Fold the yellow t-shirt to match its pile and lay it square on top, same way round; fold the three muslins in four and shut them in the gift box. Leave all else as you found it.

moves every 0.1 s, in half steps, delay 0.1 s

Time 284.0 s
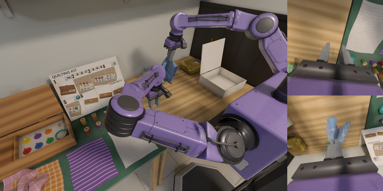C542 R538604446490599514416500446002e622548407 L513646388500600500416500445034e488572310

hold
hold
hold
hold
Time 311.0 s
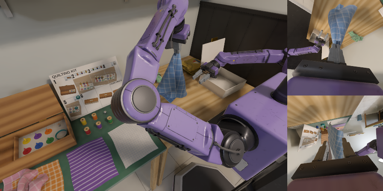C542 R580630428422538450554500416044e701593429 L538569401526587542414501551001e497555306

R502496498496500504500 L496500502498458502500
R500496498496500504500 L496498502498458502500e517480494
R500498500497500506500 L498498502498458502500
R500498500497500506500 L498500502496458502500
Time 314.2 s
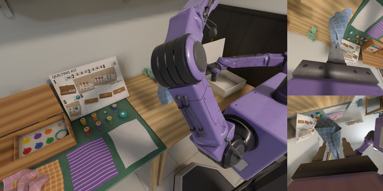C542 R581626426417517446554500416044e703597427 L536569403472593525433500426001e519535314

hold
hold
hold
hold
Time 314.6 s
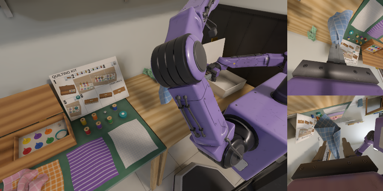C542 R581626426417517447554500416044e703597427 L536569403472593525433500426001e519535314

hold
hold
hold
hold
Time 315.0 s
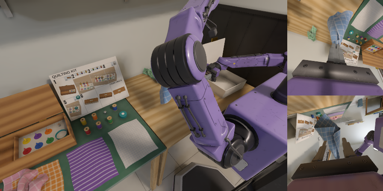C542 R581626426417517446554500416044e703597427 L536569403472593525433500426001e519535314

hold
R473496489498494500494
R447492477498488502500
R424488468496482504500
R416488467496482504500
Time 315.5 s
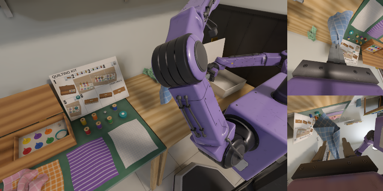C542 R577626425419517443557500418044e700597430 L537569403472593525433500426001e519535314

R414488467496482504500
R414486467496482504500
R416486465496482504494
R416488465496482504500
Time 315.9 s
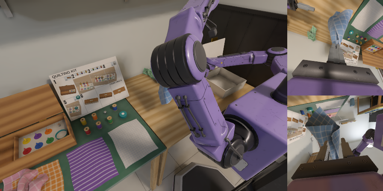C542 R563624419425513435566500425032e686597437 L536569403472593525433500426001e519535314

R414488465496482504494
R418488469498482502500
R441490476498488502500
hold
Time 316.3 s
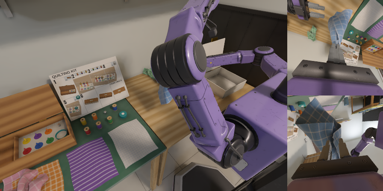C542 R550622414432511427573500432026e670597441 L536569403472593525433500426001e519535314

hold
hold
hold
hold
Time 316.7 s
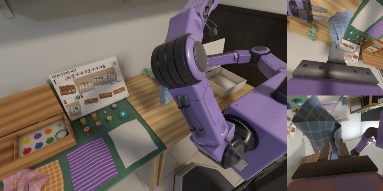C542 R548621413433510426574500433026e665597441 L536569403472593525433500426001e519535314

hold
hold
R500500500
hold
hold
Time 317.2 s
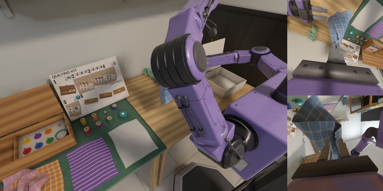C542 R548621413433510426574500433026e665597441 L536569403472593525433500426001e519535314

L500500500
hold
hold
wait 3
R491502491
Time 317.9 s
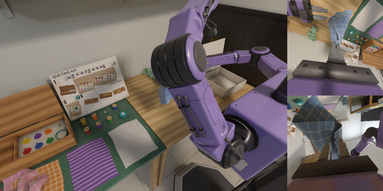C542 R547621413433510426574500433026e665597441 L536569403472593525433500426001e519535314

R482502480
R473504471
R470504467
R471504469
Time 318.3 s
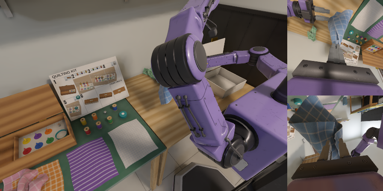C542 R545622410433510426574500433026e663598442 L536569403472593525433500426001e519535314

R473504471
R477504476
R482504480
R487502487
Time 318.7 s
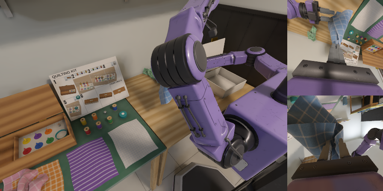C542 R541622406433510426574500433026e659598442 L536569403472593525433500426001e519535314

hold
R498500498
hold
hold
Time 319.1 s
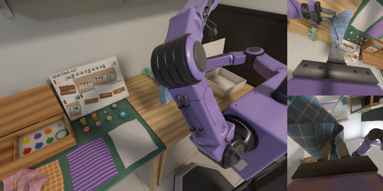C542 R539623405433510426574500433026e658598442 L536569403472593525433500426001e519535314

hold
hold
hold
hold
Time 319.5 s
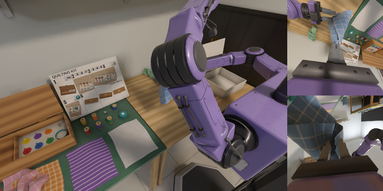C542 R539623405433510426574500433026e658598442 L536569403472593525433500426001e519535314

hold
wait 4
R500500500500500500494
hold
R500500500500500500494
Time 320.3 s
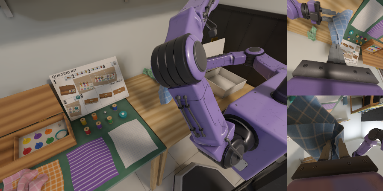C542 R539623405433510426574500433020e658598442 L536569403472593525433500426001e519535314

hold
R500500500500500500495
hold
R500500500500500500497
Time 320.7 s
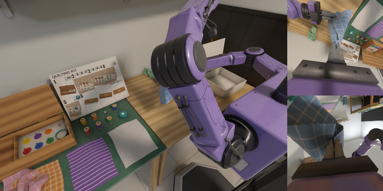C542 R539623405433510426574500433008e658598442 L536569403472593525433500426001e519535314

hold
R500500500500500500497
hold
hold
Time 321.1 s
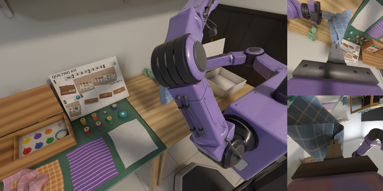C542 R539623405433510426574500433002e658598442 L536569403472593525433500426001e519535314

R500500498500500500504
hold
hold
hold
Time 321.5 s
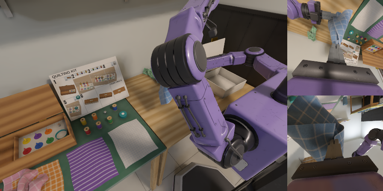C542 R539623405433510426574500433002e658598442 L536569403472593525433500426001e519535314

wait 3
R526498513507502493500 L501508492498496496500
R551496527513506487500e552464498 L500516482495492492500
R572492537520508480500e576448496 L501522474493488491500e489506493
R578490536522508478500e581442489 L505524469491488489500e483508494
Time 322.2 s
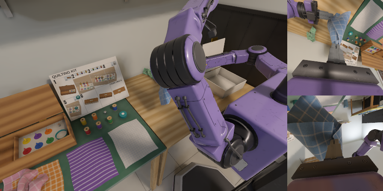C542 R543623407432516428573500432002e661596442 L536570402473594523435500424001e519535313

R578488534522508478500 L505524469491488489500e479508496
R576488530522508478500 L505526469491488489500e479510496
R573486528524508477500 L503528470491486489500
R573482524524508475500 L505528469491486489500
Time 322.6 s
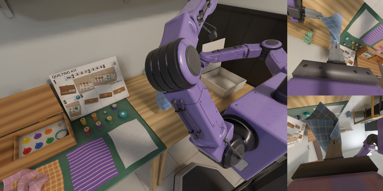C542 R556621412432532434569500428002e673587440 L537574397478596517440500420001e516537312

R575478520523508473500 L507528469493486489500
R576476516523508471500 L509526469493488491500
R576472512523508471500 L509528467495488490500e482512486
R575470510525508471500 L509528467495488490500e475518491
